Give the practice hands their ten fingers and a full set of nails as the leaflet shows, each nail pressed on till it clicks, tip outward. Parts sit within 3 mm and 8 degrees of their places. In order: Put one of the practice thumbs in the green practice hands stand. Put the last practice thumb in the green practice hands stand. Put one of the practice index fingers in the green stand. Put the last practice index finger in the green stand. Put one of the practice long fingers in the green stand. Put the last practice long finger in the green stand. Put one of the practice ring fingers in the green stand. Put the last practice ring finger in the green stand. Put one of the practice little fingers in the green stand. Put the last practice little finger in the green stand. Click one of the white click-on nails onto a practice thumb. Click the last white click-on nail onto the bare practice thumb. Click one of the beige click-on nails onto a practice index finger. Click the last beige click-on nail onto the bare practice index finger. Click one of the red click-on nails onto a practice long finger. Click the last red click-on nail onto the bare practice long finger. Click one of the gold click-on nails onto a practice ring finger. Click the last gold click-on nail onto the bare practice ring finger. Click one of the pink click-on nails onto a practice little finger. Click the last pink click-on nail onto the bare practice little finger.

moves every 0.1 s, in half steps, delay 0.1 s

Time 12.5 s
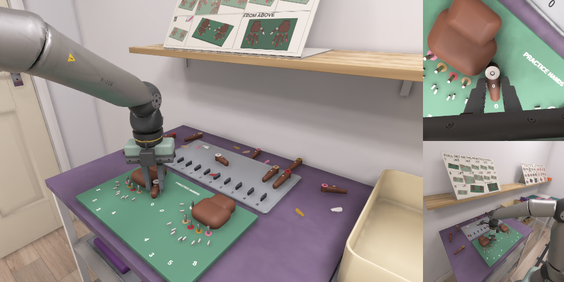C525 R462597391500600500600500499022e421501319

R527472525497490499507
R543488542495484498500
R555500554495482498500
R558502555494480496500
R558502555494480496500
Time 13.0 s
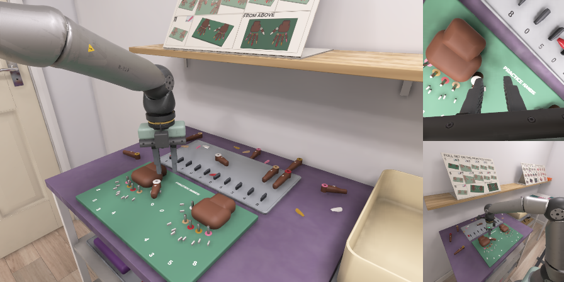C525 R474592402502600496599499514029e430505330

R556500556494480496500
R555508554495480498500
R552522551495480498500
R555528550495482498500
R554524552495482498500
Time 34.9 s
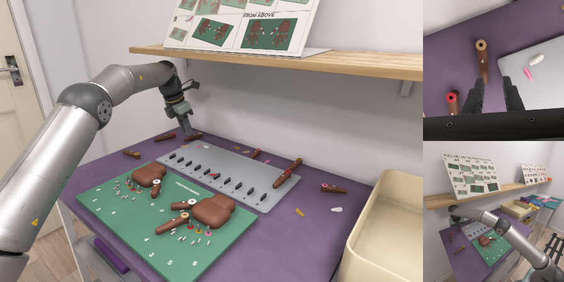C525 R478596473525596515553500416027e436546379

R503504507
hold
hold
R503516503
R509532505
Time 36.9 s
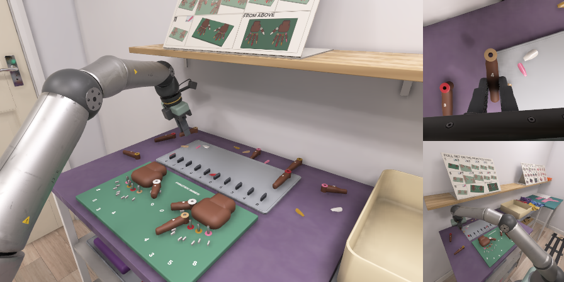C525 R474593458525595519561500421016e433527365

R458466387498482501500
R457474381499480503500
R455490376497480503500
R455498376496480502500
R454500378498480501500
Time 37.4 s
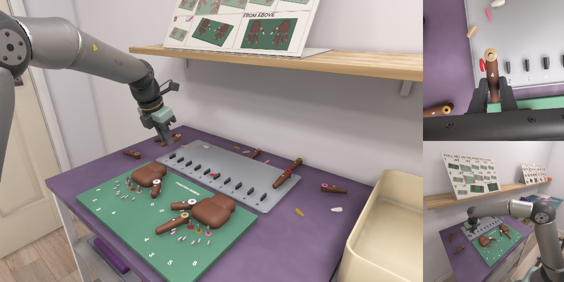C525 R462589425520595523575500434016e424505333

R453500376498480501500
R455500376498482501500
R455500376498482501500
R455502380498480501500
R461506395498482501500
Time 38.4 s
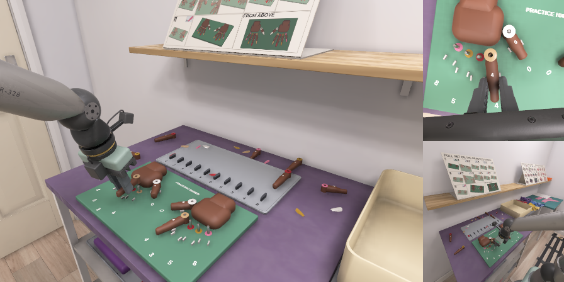C525 R446595381514595527589500454016e402499293

hold
R500500500
R501504502
R502508504
R502510504
R500508500
R500504500
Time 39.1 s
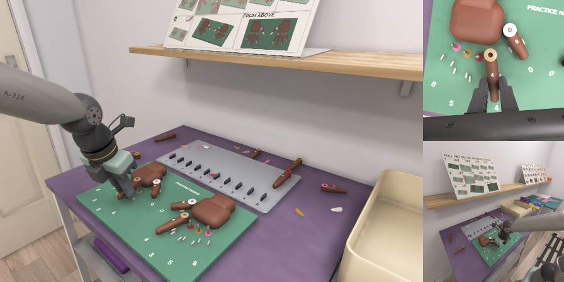C525 R446597382514595527589500454016e403499294

R501502502
R501504502
hold
R500506500
R500510500
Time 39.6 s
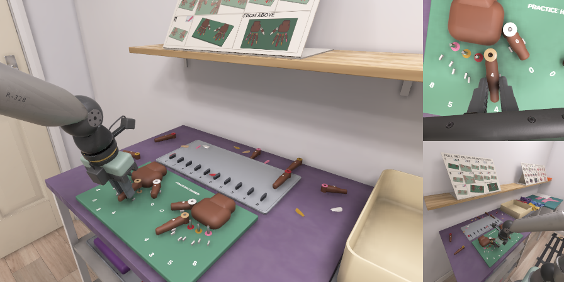C525 R446597382515595527588500453016e403499295

R500512500
R500510500
R500510500
R500510500
R500508500
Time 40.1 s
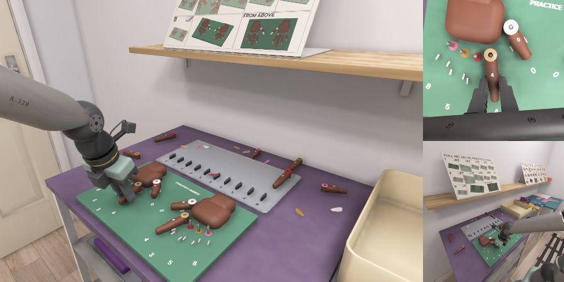C525 R446600382514595527589500454016e404498296

R501506502
R501508502500500500500
R500500500
hold
hold
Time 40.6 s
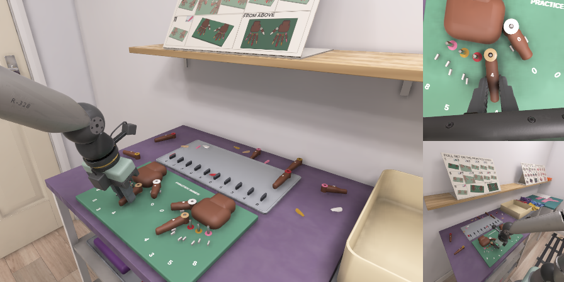C525 R446601382514595527589500454016e404498296

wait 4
R502502499
R502504499
R502506499
R500508500
hold
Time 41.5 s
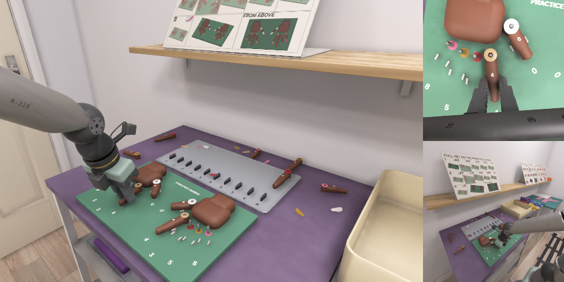C525 R446601382514595528589500454016e404498296

R502506499
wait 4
R499506498
hold
R500506500
R498506501
R499506503
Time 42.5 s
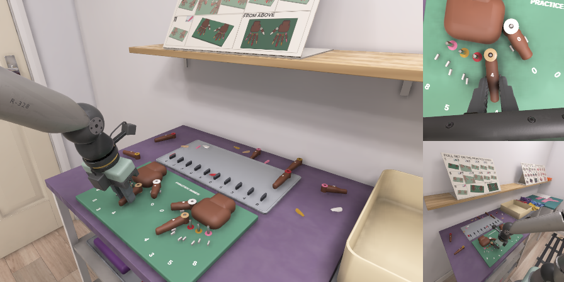C525 R446601382514595527588500453016e404498296

hold
R502506504500500500500
hold
R503506503
hold
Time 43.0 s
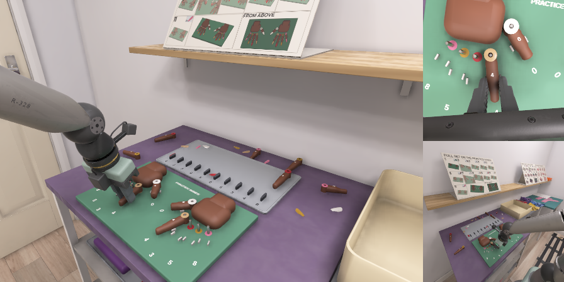C525 R446601382514595527589500454016e404498296

R505506502
hold
R506506499
R505504498
hold
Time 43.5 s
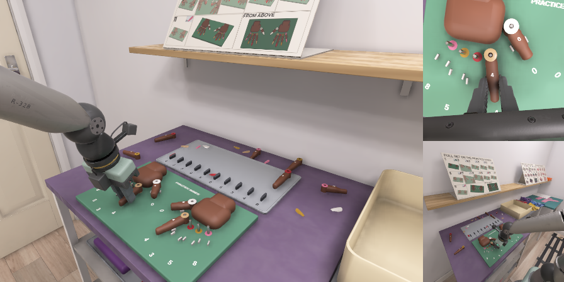C525 R447601382514595528589501454016e404498296

R503506497
R502506499
R502506499498498501500
R500506500498496501500
R500508500499494498500
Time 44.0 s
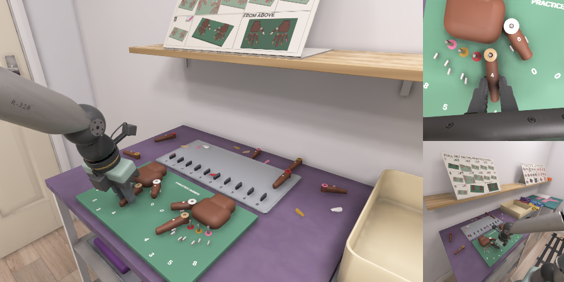C525 R447601382513595528590500456016e405498296

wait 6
R499506498
hold
hold
R498508501
R500506500
R501506497
R499508498
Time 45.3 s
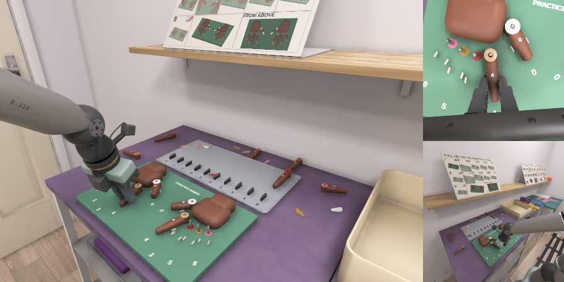C525 R447601382514595528590500457016e404498296

hold
R497506497
R497506499
R496506500
R496508502
hold
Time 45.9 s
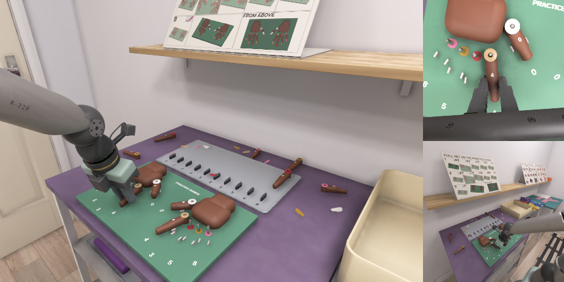C525 R447601382514595529590499457016e404498296

R497506503
R499506503
R500506504
R502508504
R501506502
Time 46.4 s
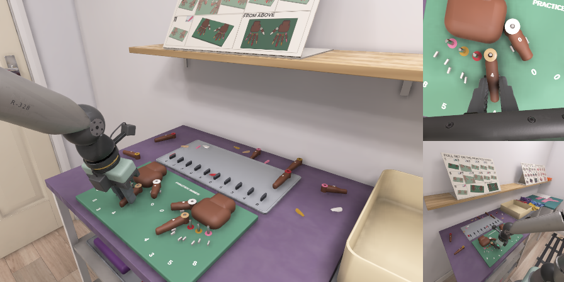C525 R447601382514595528590500457016e405498296

R503506501
hold
R502506499
R503506497
R501506497
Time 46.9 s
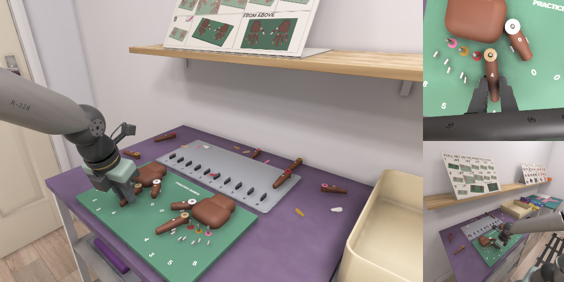C525 R447601382514595529591500458016e404498296

R498506496
R498508495
hold
R496506495
R493508494
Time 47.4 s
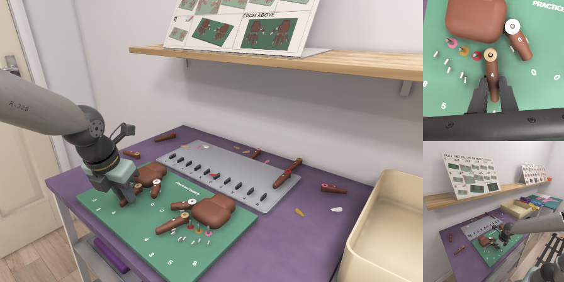C525 R447601382514595529590500457016e404498295

R492508497
hold
R490506498
R489508500
R490508502
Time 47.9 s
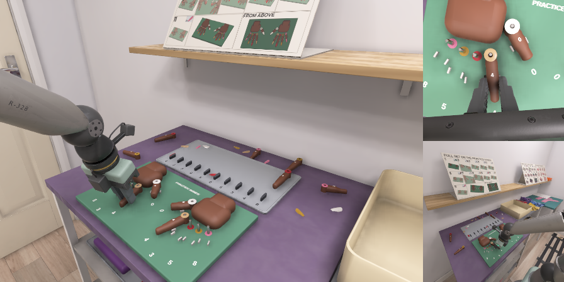C525 R447601382515595529590499456016e404498295

R495508502497500503500
R498506501499502503500
R501506502499504503500
R504506500
R504508498500500500500
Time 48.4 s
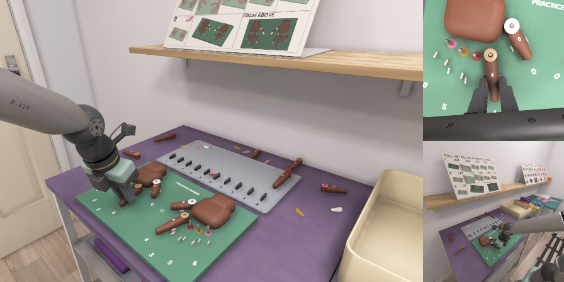C525 R447601382514595528590500456016e404498296

R504506498500498500500
R503506497500496500500
R501506497500496500500
R502506499
R504508500497498499500
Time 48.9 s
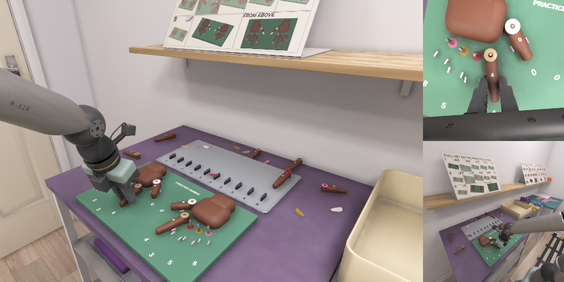C525 R447601382513595529591500458016e404498296

hold
R506506499
R507506501
R510506502500500500500
R512506501
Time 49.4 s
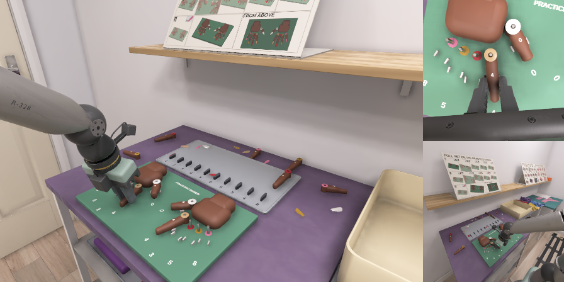C525 R447601382513595528591500458016e405498296

R501500502500500500500
hold
hold
R502500499
hold
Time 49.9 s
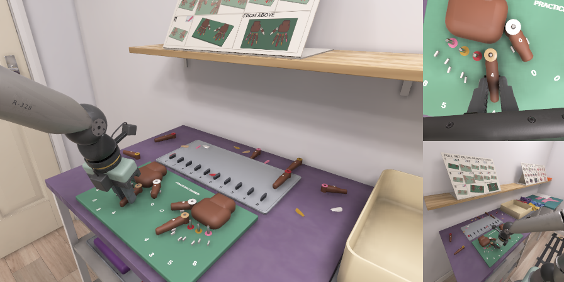C525 R447601382512595528591500458016e405498296

R502502499500500500515
R502502499500500500506
hold
R495502502
R500500500
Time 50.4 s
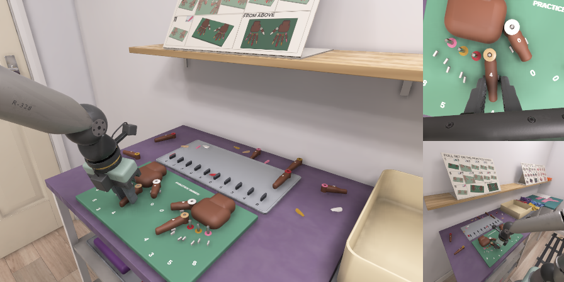C525 R447601382512595528591500458022e405498296

R496484495
R495462494
R499456531498506501500
R507466584497516503505
R512482615495520504500
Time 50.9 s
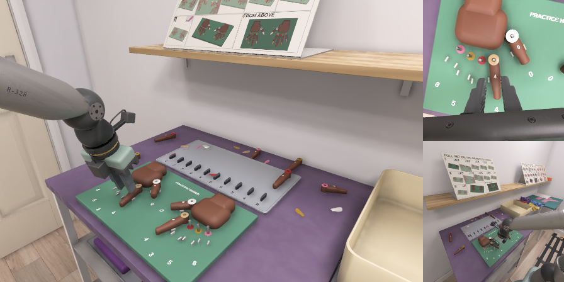C525 R447592393513596526587501451027e406498299

R510494620495522504500
R509500623495522504500
R511502622497522503500
R511502622497522503500
R510502620497522503500
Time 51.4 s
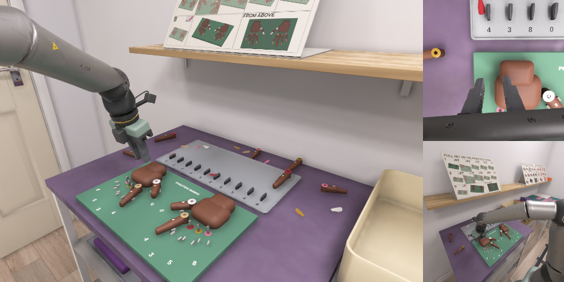C525 R450592427514597518575502434027e421504330

R510500620499520503500
R509500621499520503500
R509504623498522501500
R510508620496522502500
R510514610498520501500
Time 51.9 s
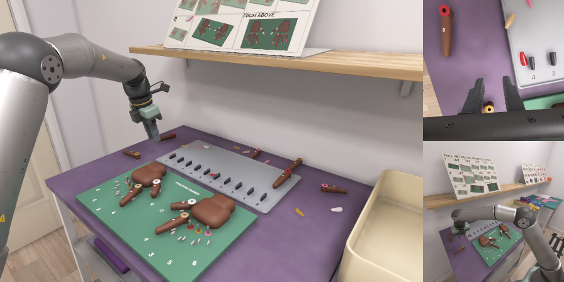C525 R452593457514598512561501421027e428522362

R510522601498518501500
R509520588500514500500
R507516569500512500500
R503506545500508500500
R503504521
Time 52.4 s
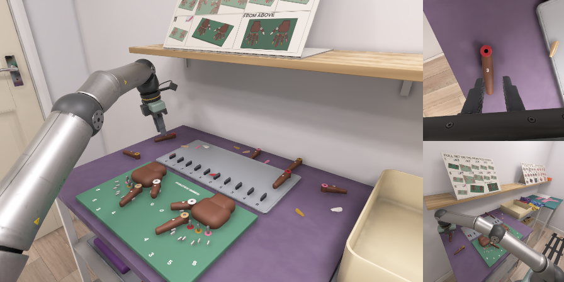C525 R454598478515599508550499413027e428553385

hold
hold
hold
hold
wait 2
R498498501
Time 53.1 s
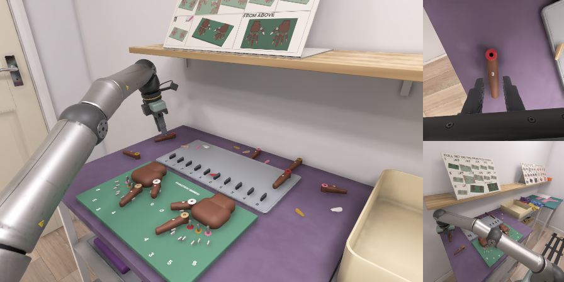C525 R454597478515598508550500414027e428554386

hold
hold
hold
R503518503
R506534504500502500500
R507536501
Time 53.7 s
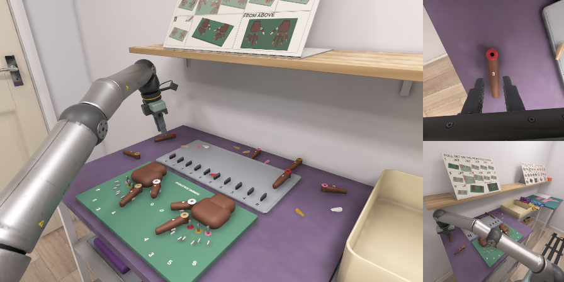C525 R454600479515598508550500413027e428555386

R504526500
R503514501
R500506500500500500473
R500500500
hold
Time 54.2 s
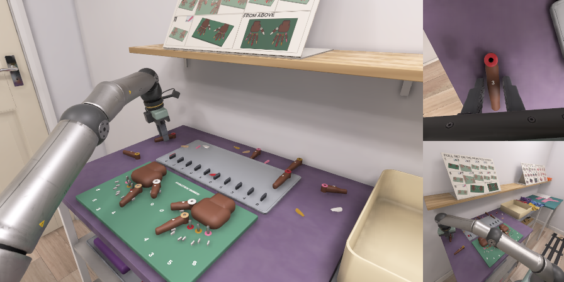C525 R455604479515598508549500413017e429554386

hold
R500496500
R500476500
R499458498
R495464480500498500500
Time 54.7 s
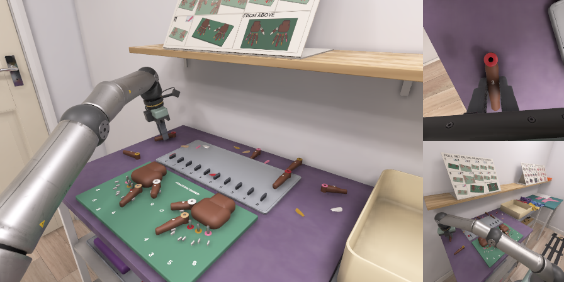C525 R455599479515598508550500413017e428555386

R493480459500496500500
R491480447502494499500
R491484447500494500500
R490484449499496503500
R488480435499494503500
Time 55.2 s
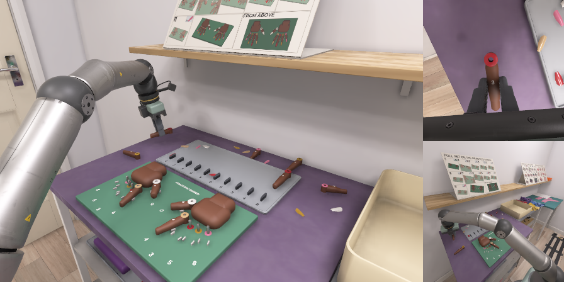C525 R453595466515598509553500415017e428532372

R484470406500490500500
R481468386500488500500
R479482380498488501500
R480494377498488501500
R479498376498486501500
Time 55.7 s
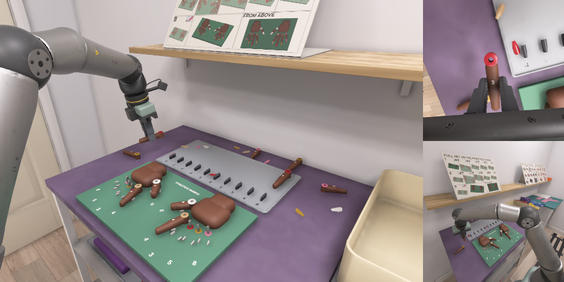C525 R449589439514598511561501421017e423509343

R479498376498486501500
R477500376498488501500
R477500376498488501500
R480500377498488501500
R481502390498488501500
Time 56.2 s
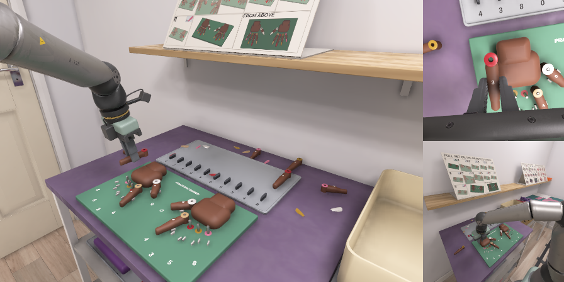C525 R443589405512598513571501429017e412499312

R485508408497490499500
R489518437497494499500
R496530467498496501500
R499528487
R498514496
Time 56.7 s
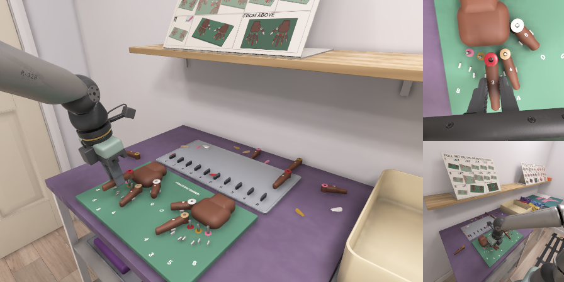C525 R440594387512598513575500434017e407498301

hold
hold
R501500502
R501504502
R501510502
R501510502
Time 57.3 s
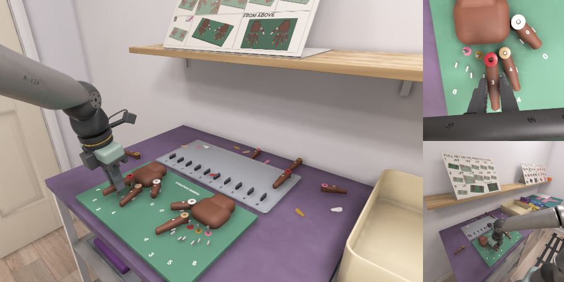C525 R440596387511598513575500434017e408498302

R501508502
hold
R503504501
hold
R500506500
R500508500
